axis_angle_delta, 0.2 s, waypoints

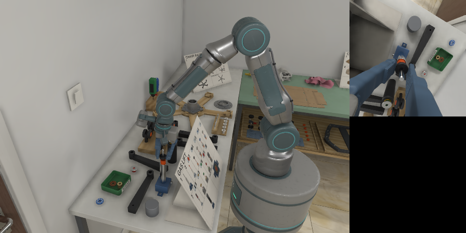R 507 -14 194, 11 -2 -99, 98 -16 12, 28. Base. Camera 446 853 908, 0 -86 -52, -100 -1 1

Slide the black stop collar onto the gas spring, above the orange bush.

position: -0.1 0.0 -1.0; rotation: 0.76 -0.64 -0.15 0.3; gripper: 2.2
base: 0.0 -0.1 0.0
